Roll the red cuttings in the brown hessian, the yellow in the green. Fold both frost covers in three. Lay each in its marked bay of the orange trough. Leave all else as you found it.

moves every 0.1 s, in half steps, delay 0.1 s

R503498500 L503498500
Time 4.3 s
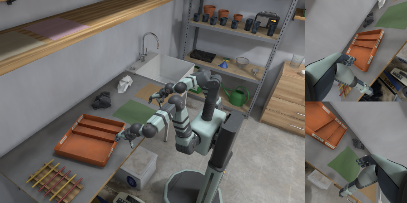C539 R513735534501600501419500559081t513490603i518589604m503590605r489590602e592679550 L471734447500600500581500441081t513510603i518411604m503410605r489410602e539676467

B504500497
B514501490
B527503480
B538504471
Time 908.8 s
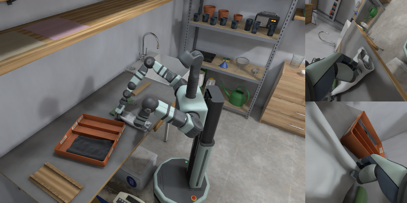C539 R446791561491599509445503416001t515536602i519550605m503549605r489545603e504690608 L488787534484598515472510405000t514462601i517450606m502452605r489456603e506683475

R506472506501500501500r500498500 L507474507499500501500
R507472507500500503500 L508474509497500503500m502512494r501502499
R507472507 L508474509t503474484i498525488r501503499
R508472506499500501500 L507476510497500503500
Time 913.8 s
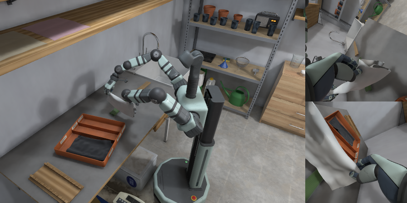C539 R425747579485598509439498421002t514535603i518550606m503549606r489543603e514678608 L465744551479597514472508404000t515462602i519450606m502452605r489458603e515674479

R463494519503508506500 L459494515504500504500
R462494518503508506500 L459496515504500504500
R460494519503510506500 L459496518504500504500
R460494519503510506500 L459496518504502504500
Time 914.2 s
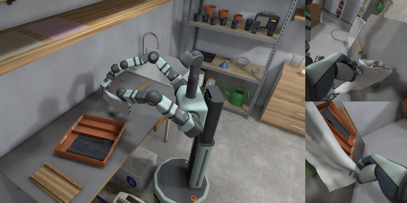C539 R416746583482598512435497424002t514535603i518550606m503549606r489543603e509681606 L456743555477596517471510405000t515462602i519450606m502452605r489458603e509680482

R462496518501508504500 L460498516504502504500
R466496516501508504500 L463498516504500504500
R474496514501506504500 L470498512
R483496508501504504500 L480498508501500504500
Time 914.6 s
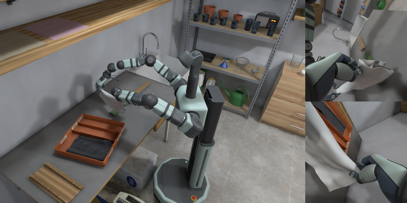C539 R407746588480597515430496429002t514535603i518550606m503549606r489543603e504687603 L446743559474595520471512405000t515462602i519450606m502452605r489458603e505690485

R493498504 L491496503
hold
L503498497
hold
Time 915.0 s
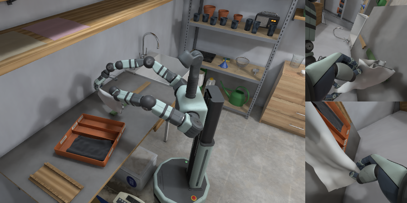C539 R404746590479596515429495430002t514535603i518550606m503549606r489543603e503689602 L443742561473594520470511405000t515462602i519450606m502452605r489458603e503693487

hold
hold
hold
L506498497
L507498496
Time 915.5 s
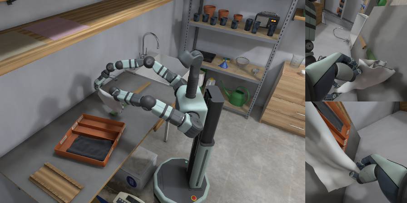C539 R404746590478596515429495430002t514535603i518550606m503549606r489543603e503689602 L443743561473594520470511405000t515462602i519450606m502452605r489458603e503693487

hold
hold
R503498497
hold
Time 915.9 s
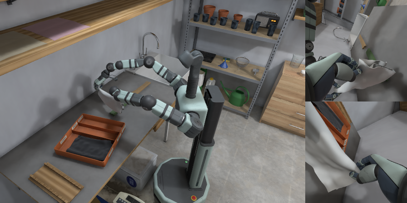C539 R404746590478596516429495430002t514535603i518550606m503549606r489543603e503689602 L443742561473594520470511405000t515462602i519450606m502452605r489458603e503693487

hold
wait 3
B501500502
B503503512
L503498497 B507507528
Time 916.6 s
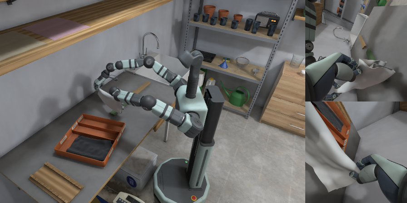C539 R404746589478596515429495430002t514535603i518550606m503549606r489543603e502689602 L443742560473594520471511405000t515462602i519450606m502452605r489458603e503693487

L502498493501500499500 B512511544
B515513556
B517516564
B518517567
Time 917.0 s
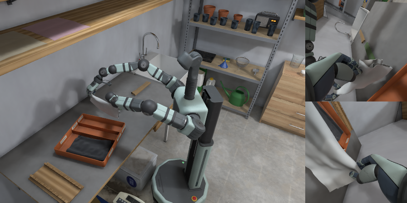C539 R393746563477596513438495422002t514535603i518550606m503549606r489543603e489689587 L436742539471594517482512402000t515462602i519450606m502452605r489458603e504693473

B517516564
B514513556
B511510543
B507506527
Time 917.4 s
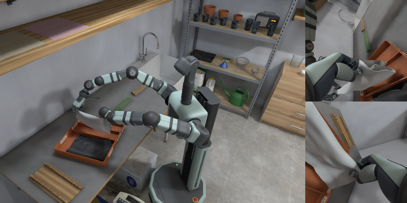C539 R382746518475596508454496412002t514535603i518550606m503549606r489543603e473688561 L429742503468594511501512401000t515462602i519450606m502452605r489458603e509693451

hold
hold
B500500500
hold
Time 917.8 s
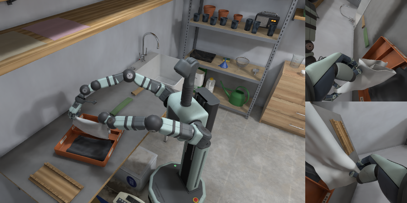C539 R381746507474596507458495409002t515535603i518550606m503549606r489543603e470688554 L428742494468594510506512401000t515462602i519450606m502452605r489458603e511693446

hold
hold
hold
hold
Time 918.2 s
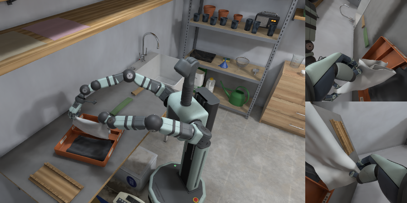C539 R381746506474596507458495409002t515535603i518550606m503549606r489543603e469689553 L428742493468594509506512401000t515462602i519450606m502452605r489458603e511693446

hold
hold
hold
hold
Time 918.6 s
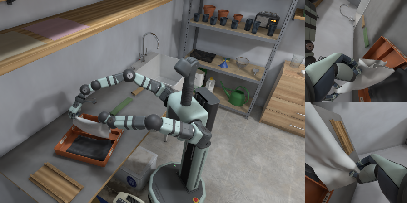C539 R381746507474596507458495409002t515535603i518550606m503549606r489543603e469689553 L428742494468594509506512401000t515462602i519450606m502452605r489458603e511693446

hold
hold
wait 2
R504508499e496518496 L504508499e496518501
R504524499e496534496 L504526499e496536501
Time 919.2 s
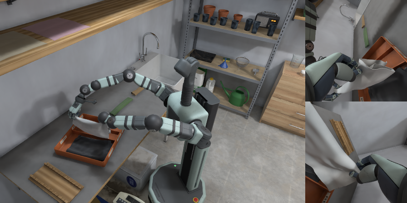C539 R381746507474596507458495409002t515535603i518550606m503549606r489543603e469689553 L428742494468594509506512401000t515462602i519450606m502452605r489458603e511693446

R504540499e496548496 L504540499e497548500
R503546500e496552496 L504544499e497552500
R503542500e497550494 L504542499e497552500
R506530500e497544494 L504532499e497546500
